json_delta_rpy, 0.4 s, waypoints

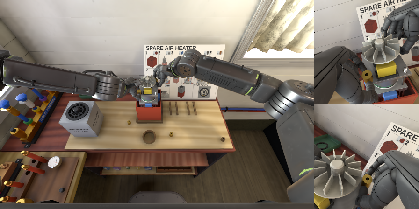R 577 8 1006, -12 44 -89, 95 30 2, 12, tips 14 22 90, 14 57 92, 5 36 58, -8 34 50, -18 33 45. L 510 73 1007, 9 -44 -89, -98 -20 0, 12, tips 14 -22 90, 14 -57 92, 5 -36 58, -9 -35 51, -18 -34 46. Base. Head 0 53. Camera 129 0 1431, 60 0 -80, 0 -100 0

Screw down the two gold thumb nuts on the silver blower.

{"right": {"position": {"x": -0.8, "y": 0.3, "z": 7.3}, "rotation": {"roll": 0.5, "pitch": 1.1, "yaw": 0.0}, "grip": 0.14, "thumb": {"thumb_x": 1.0, "thumb_y": 0.5, "thumb_z": 0.1}, "index": {"index_x": -0.1, "index_y": 0.2, "index_z": 0.0}, "middle": {"middle_x": 0.0, "middle_y": 0.0, "middle_z": 4.0}, "ring": {"ring_x": 0.0, "ring_y": 1.0, "ring_z": 4.0}, "little": {"little_x": 1.0, "little_y": -0.4, "little_z": 3.3}}, "left": {"position": {"x": -0.6, "y": -1.0, "z": 7.4}, "rotation": {"roll": -1.0, "pitch": -0.4, "yaw": 0.0}, "grip": 0.14, "thumb": {"thumb_x": -0.2, "thumb_y": -0.2, "thumb_z": 0.0}, "index": {"index_x": -0.2, "index_y": -0.2, "index_z": 0.0}, "middle": {"middle_x": 0.0, "middle_y": 0.0, "middle_z": 4.0}, "ring": {"ring_x": 0.0, "ring_y": 0.3, "ring_z": 3.1}, "little": {"little_x": 1.0, "little_y": 2.0, "little_z": 3.0}}, "base": {"forward": -0.1, "left": -0.1, "turn_left": 0.0}}
